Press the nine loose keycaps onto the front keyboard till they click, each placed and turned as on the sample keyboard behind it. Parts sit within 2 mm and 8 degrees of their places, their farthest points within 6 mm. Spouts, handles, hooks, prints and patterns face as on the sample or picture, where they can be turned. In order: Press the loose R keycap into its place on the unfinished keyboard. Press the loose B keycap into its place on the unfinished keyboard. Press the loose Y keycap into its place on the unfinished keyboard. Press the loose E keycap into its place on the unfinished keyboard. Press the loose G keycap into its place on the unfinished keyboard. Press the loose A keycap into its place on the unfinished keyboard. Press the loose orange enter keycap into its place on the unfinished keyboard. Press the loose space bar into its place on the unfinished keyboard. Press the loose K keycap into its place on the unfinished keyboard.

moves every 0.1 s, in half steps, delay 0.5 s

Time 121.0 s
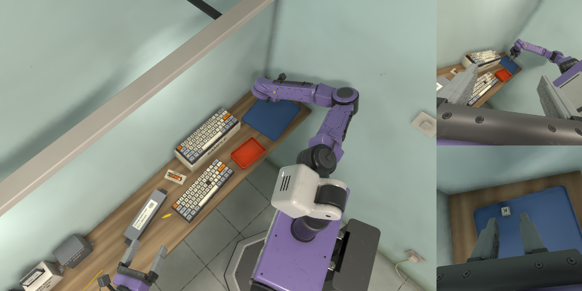C563 R564832484540583540571500430034e610758422 L445750298535514593587459473094e483746186

R502508502500500502496
R502516502500500502491
R502522502
R500522500500500500497
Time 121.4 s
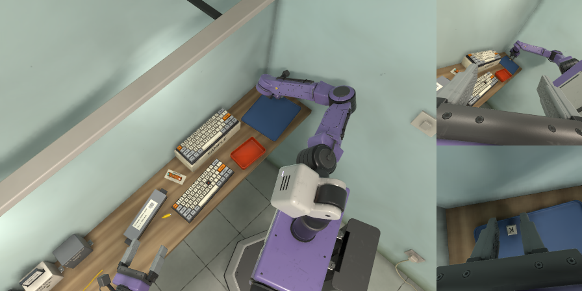C563 R568837491540583540571500430034e608757423 L445750298535514593587459473094e483746186

R500516500
R500510500
hold
hold
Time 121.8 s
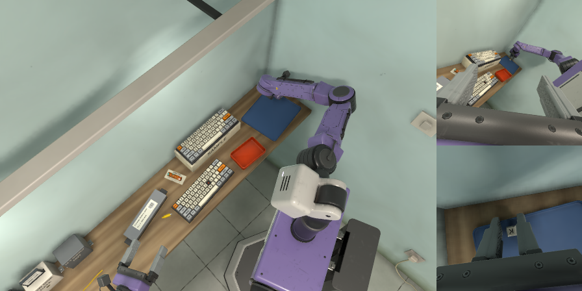C563 R569839491539583540571500430025e608757423 L445750298535514593587459473094e483746186

hold
R500500500500498500491
hold
hold
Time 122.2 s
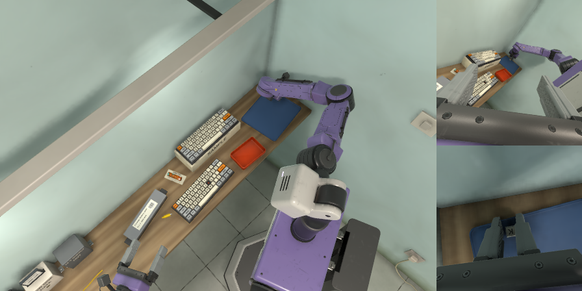C563 R569842491539583540571500430022e606757424 L445750298535514593587459473094e483746186

hold
hold
hold
R500492500
R498484498
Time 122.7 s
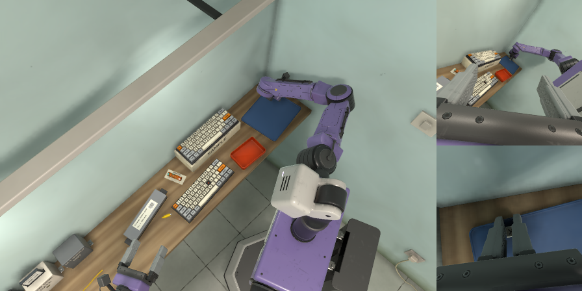C563 R569842491539583540572500430015e606757424 L445750298535514593587459473094e483746186

R492472492500492500500
R487464485500482500500
R481460477500470500500
R475462471500460500500
R469468465500454500500
R466474463500452500500
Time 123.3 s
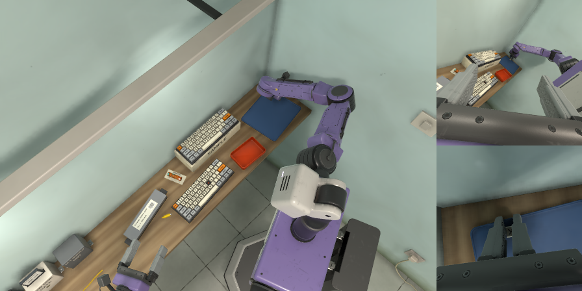C563 R568840491539583540572500431015e607757424 L445750298535514593587459473094e483746186

R464478462500450500500
R464482462500450500500
R466484461500450500500
R466486461498450500500
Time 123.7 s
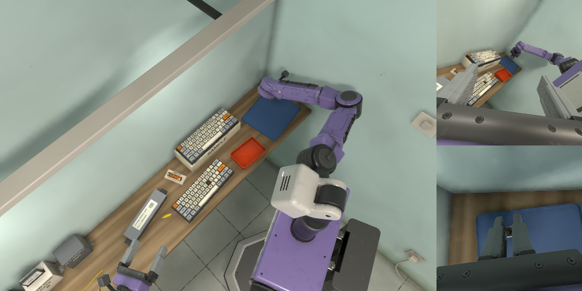C563 R565834487531583546583500444015e613760419 L445750298535514593587459473094e483746186

R466486461498450500500
R464488460498450500500
R464490460500450502500
R464490460500450502500
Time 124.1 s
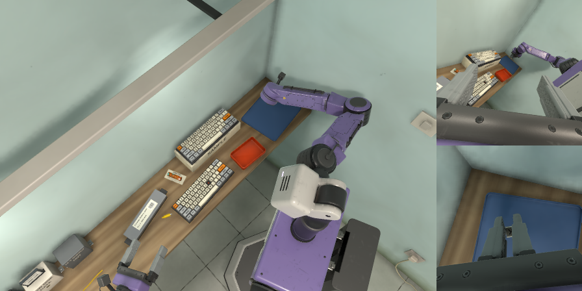C563 R559830481516583553595500470015e620762414 L445750298535514593587459473094e483746186

R464492458500450502500
R464492458500452500500
R464494458500450500500
R464492458500450500500
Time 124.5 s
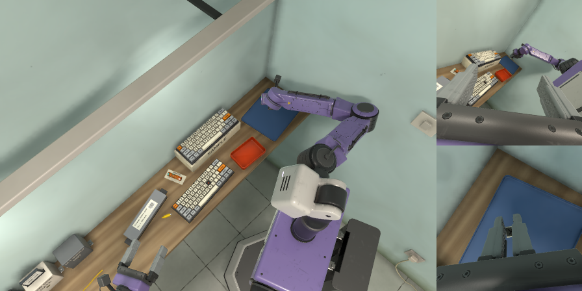C563 R553828474501584555600500499015e626763408 L445750298535514593587459473094e483746186

R466494459498450500500
R466494457498450500500
R466494457498450500500
R466496457500450500500
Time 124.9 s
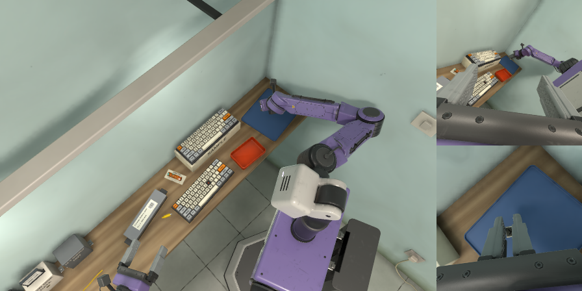C563 R547827467485584553596500528015e630763404 L445750298535514593587459473094e483746186

R466496457500450500500
R464496456500450500500
R466498457500450500500
R466498457500450502500
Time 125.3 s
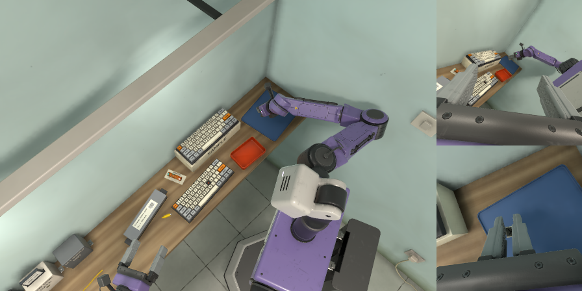C563 R541825460471584546584500554015e632762401 L445750298535514593587459473094e483746186

R466498455500450502500
R468498455500450500500
R468498455498450500500
R468500455498450500500
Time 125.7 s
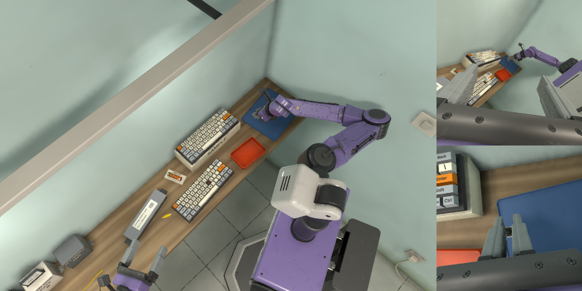C563 R536825452459584535565499576015e633760400 L445750298535514593587459473094e483746186

R468500455498450500500
R468500457500450500500
R468500455500450500500
R468500455500450500500
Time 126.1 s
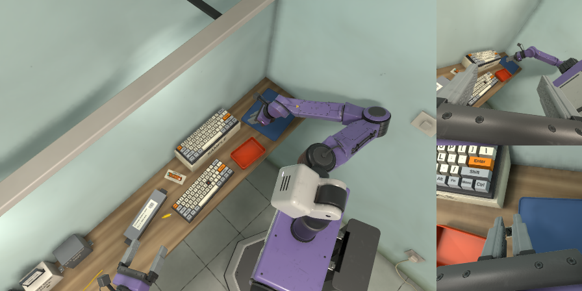C563 R530825445450584522540499592015e633758401 L445750298535514593587459473094e483746186

R468500453500450500500
R470500455500450500500
R470500455500450500500
R470498455500450500500
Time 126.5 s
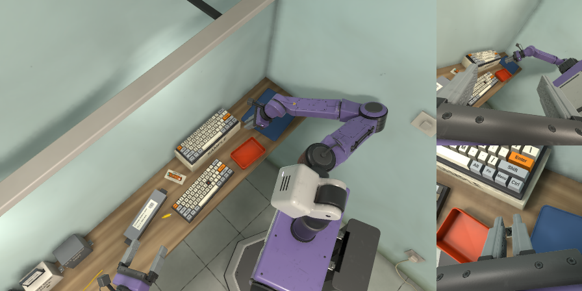C563 R525825437447584507512500599015e630756404 L445750298535514593587459473094e483746186

R470498455500450500500
R472498455500450502500
R472500455500450502500
R472500455498450500500
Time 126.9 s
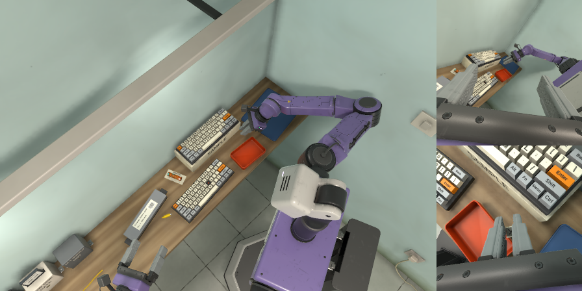C563 R519825429447584491483500599015e626755409 L445750298535514593587459473094e483746186

R472500455498450500500
R472500455500450500500
R472502457500450500500
R472502457500450500500
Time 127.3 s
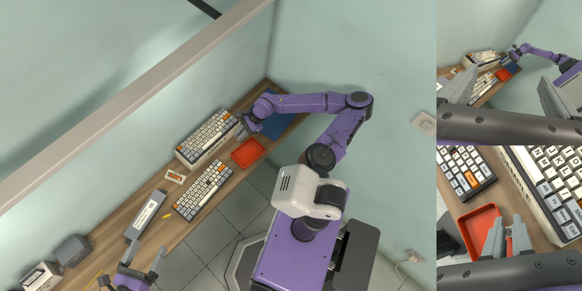C563 R514825422452584476455500590015e620755415 L445750298535514593587459473094e483746186

R474502457500450500500
R474502457500450500500
R474502457500452500500
R474502457498452500500
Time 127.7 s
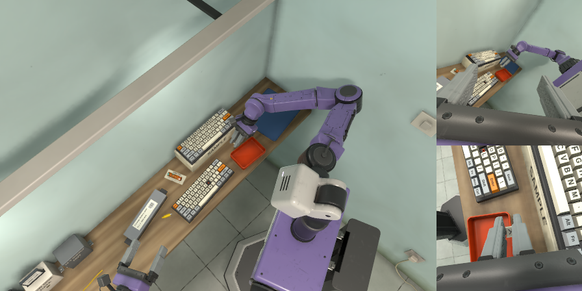C563 R510825414460584463432500573015e612754421 L445750298535514593587459473094e483746186

R474502457498450500500
R474502459500450500500e423492517
R474502459500450500500e421496515 Le500504500
R474504459500450500500
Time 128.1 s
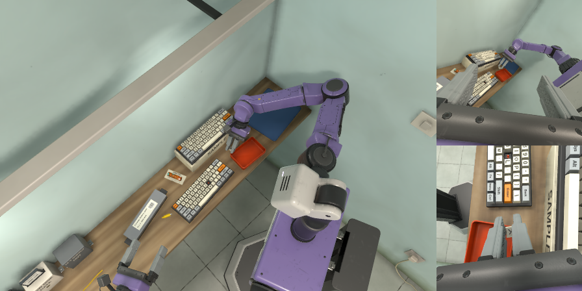C563 R505825407473584453413500550015e601752427 L445750298535514593587459473094e483746186

R474504459498450500500
R474506459498450500500
R474506459500452502500
R476506459500452502500
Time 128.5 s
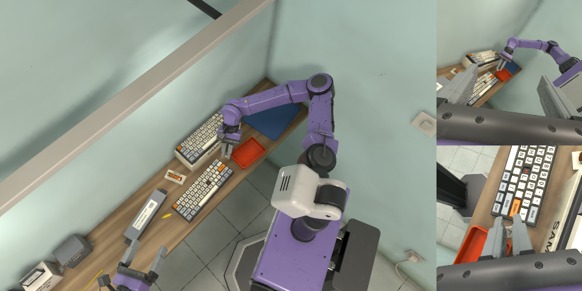C563 R501826400488584447403500523015e588749431 L445750298535514593587459473094e483746186

R476506459500450500500
R476506461500450500500
R474508461500450500500
R474510463500450500500
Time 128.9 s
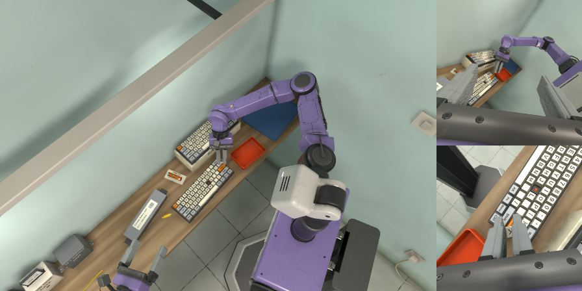C563 R496826393504584445400500494015e573749432 L445750298535514593587459473094e483747186

R474512463498450500500
R474514463498452500500
R474516463500454500500
R475516465500456500500
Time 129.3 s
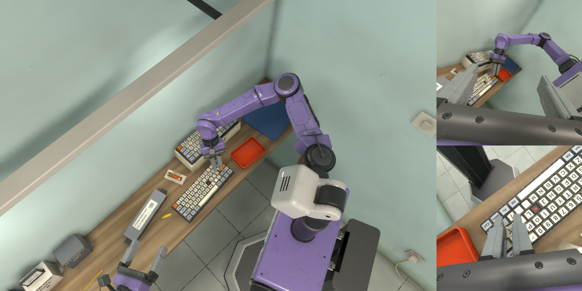C563 R492828386519584448406500466015e559748431 L445750298535514593587459473094e483747186

R481518473500464500500
R485518481500474500500
R492514490500486500500
hold
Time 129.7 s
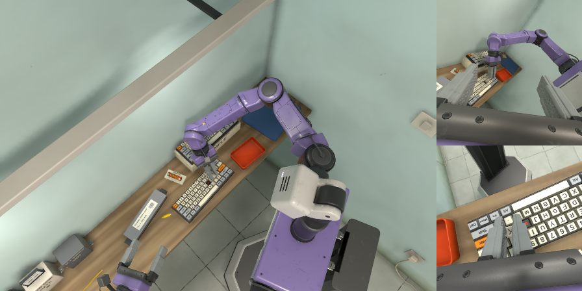C563 R488830380533583455420500440015e544747426 L445750298535514593587459473094e483747186

hold
hold
hold
R500506502
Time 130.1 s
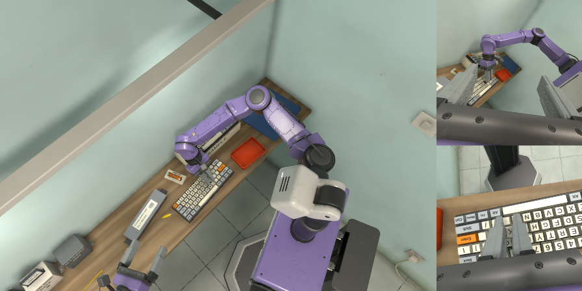C563 R485833375542583463434500425015e533748420 L445750298535514593587459473094e483747186

R502512502
R502518502
R502516500
R500512500
hold
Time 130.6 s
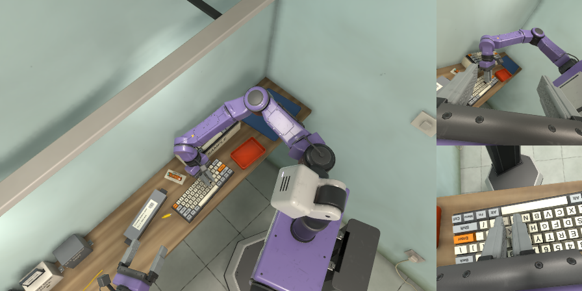C563 R484833375542583463435500424015e532749419 L445750298535514593587459473094e483747186

R500504500
hold
hold
hold
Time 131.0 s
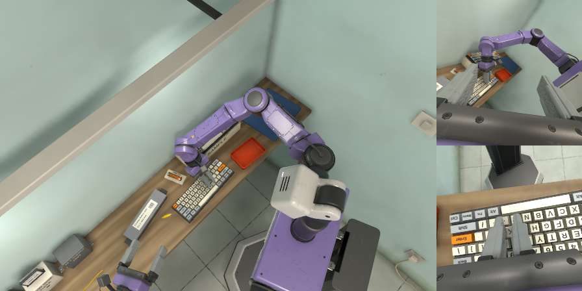C563 R485836375542583463435500424015e531750419 L445750298535514593587459473094e483747186

R500500500500500500506
hold
hold
hold
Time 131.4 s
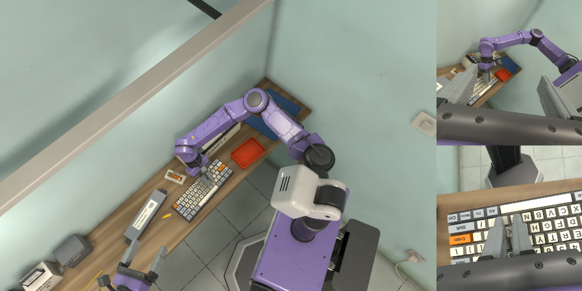C563 R485837375542583463435500424015e531750419 L445750298535514593587459473094e483747186

R498496502
R498492502500500500479
R496492502
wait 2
R500500500
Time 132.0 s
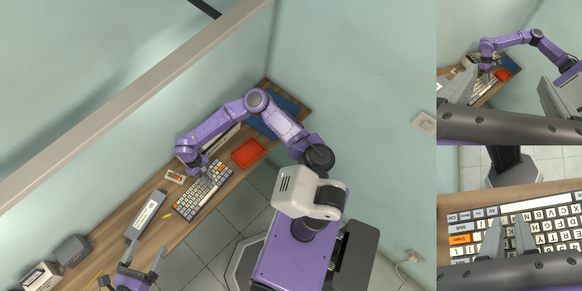C563 R485837375542583463435500424021e531751419 L445750298535514593587459473094e483747186

R502508502
R502518502
R504524504
R504524504
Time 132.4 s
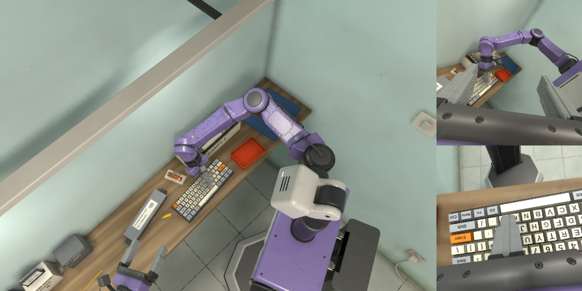C563 R484836375542583463434500424000e531750419 L445750298535514593587459473094e483747186

R506528504
R506532506
R506536506
R506538506
hold
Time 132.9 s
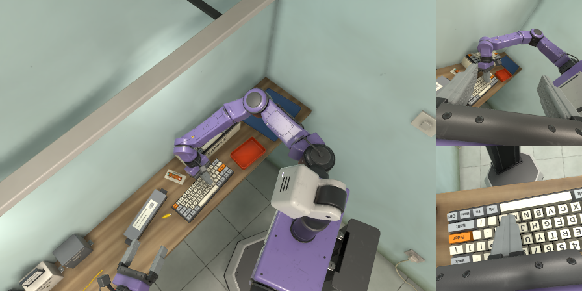C563 R484837376542583463434500424000e531751419 L445750298535514593587459473094e483747186

hold
hold
R504516502
R500490500
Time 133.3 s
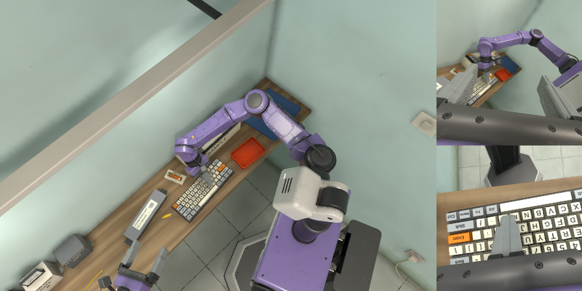C563 R484837376542583463434499425000e531751419 L445750297535514593587459473094e483747186

R494456492
R487422481500500500540
R474400461498500498540
R462400442498500496540
R451412422496500494540
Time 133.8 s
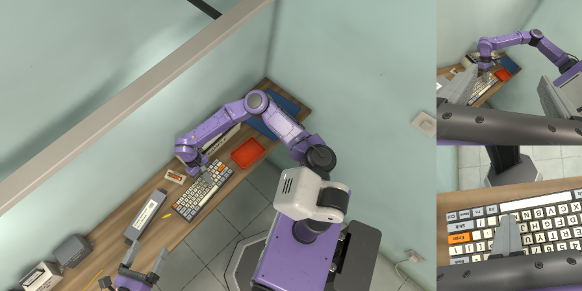C563 R484837376542583463434499425000e531751419 L445750297535514593587459473094e483747186

R446426410494500494540
R450442400492500492518
R457450390490500492500
R469460383490500490500
